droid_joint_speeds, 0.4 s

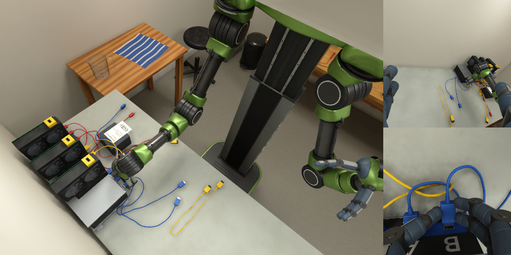R joints -3 29 71 -35 -94 -93, 662 -243 914, 8 10 -99, -5 99 9, 13, tips 0 -14 144, 12 17 146, -12 16 146. L joints 67 19 137 133 -107 100, 367 352 1346, 81 -50 -29, -40 -85 34, 126, tips 0 75 145, 12 -74 147, -12 -74 147. Torso joints 689. Base. Camera 805 162 1934, -46 -31 -83, -65 76 7

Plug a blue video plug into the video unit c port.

[0.01, 0.06, -0.13, 0.00, 0.06, 0.04, 1.00, 0.000, -0.003, 0.003, 0.000, -0.003, -0.003, 0.000, 0.000, 0.000, 0.00, 0.00, 0.00, 0.00, 0.00, 0.00, 0.00, 0.000, 0.000, 0.000, 0.000, 0.000, 0.000, 0.000, 0.000, 0.000, 0.000, 0.000, 0.000, 0.000]
